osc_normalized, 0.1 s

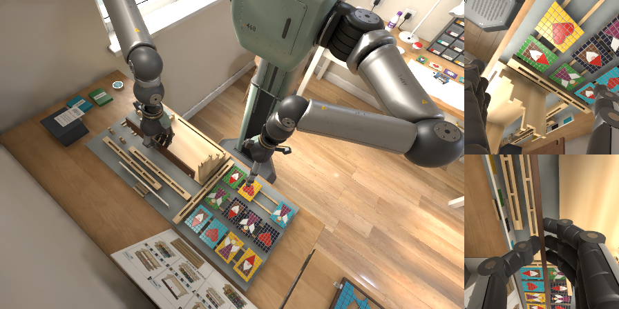R 546 -107 1058, 8 -1 -100, -100 2 -8, 0, tips 0 -8 144, 23 9 147, 0 9 146, -23 9 147. L 394 179 1042, 9 -16 -98, 83 55 -1, 126, tips 0 76 145, 23 -74 147, 0 -74 147, -23 -74 147. Base. Camera 776 296 1742, -45 -23 -86, -60 79 11

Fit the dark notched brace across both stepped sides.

[-0.093, -0.001, 0.041, -0.001, -0.017, -0.002, 1.00, 0.000, 0.000, 0.000, 0.000, 0.000, 0.000, 0.000, 0.000, 0.000, 0.000, 0.000, 0.000, -0.001, -0.003, 0.001, 0.000, 0.000, 0.000, -1.00, 0.000, 0.000, 0.000, 0.000, 0.000, 0.000, 0.000, 0.000, 0.000, 0.000, 0.000, 0.000, 0.000, 0.000, 0.000]
